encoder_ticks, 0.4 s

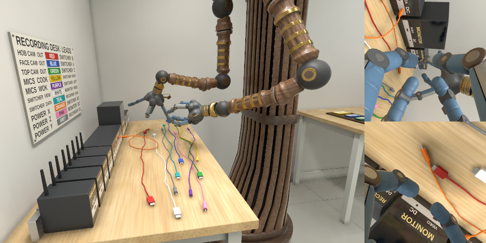R joints -20 -7 9 109 -21 -85 -64, 572 -263 124, 34 -32 -88, 32 92 -21, 31, tips 0 -25 163, 146 0 157, 0 25 163, -144 0 160. L joints -59 -36 6 107 -107 -24 -18, 439 3 177, 86 -49 -15, 45 57 69, 38, tips 0 29 179, 28 0 179, 0 -29 179, -28 0 179. Torso joints 599. Base. Camera 556 1164 436, -14 -96 -25, -99 15 -3
1826,1969,2149,3288,1806,1079,1320,31,0,-25,163,146,0,157,0,25,163,-144,0,160,1382,1637,2116,3270,830,1773,1844,38,0,29,179,28,0,179,0,-29,179,-28,0,179,599,0,0,2048

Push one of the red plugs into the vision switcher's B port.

1854,1996,2153,3245,1839,1039,1476,31,0,-25,163,146,0,157,0,25,163,-147,0,157,1375,1636,2119,3270,824,1776,1847,38,0,29,179,29,0,179,0,-29,179,-28,0,179,599,0,0,2048
